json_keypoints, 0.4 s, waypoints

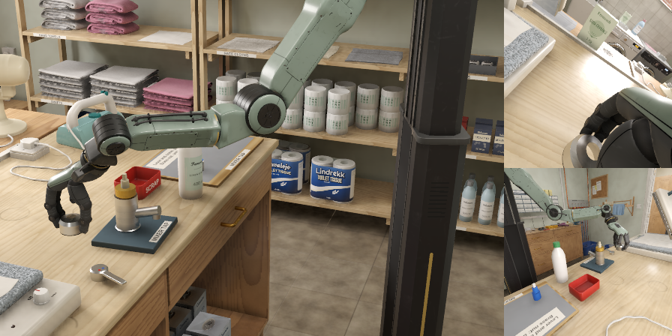R 725 218 97, 0 0 -100, 87 -50 0, 48, tips 20 23 149, 31 89 150, 8 89 150, -14 52 68. Camera 306 1645 850, 1 -92 -40, -100 -1 1
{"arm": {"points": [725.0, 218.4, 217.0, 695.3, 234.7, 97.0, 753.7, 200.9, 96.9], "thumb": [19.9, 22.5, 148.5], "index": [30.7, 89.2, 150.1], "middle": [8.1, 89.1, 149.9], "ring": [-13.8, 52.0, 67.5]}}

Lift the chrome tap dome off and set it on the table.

{"arm": {"points": [734.1, 229.4, 161.9, 712.4, 244.8, 42.0, 755.1, 214.7, 41.8], "thumb": [21.8, 51.5, 141.5], "index": [28.8, 73.2, 147.0], "middle": [7.8, 74.1, 145.0], "ring": [-13.8, 52.1, 67.6]}}
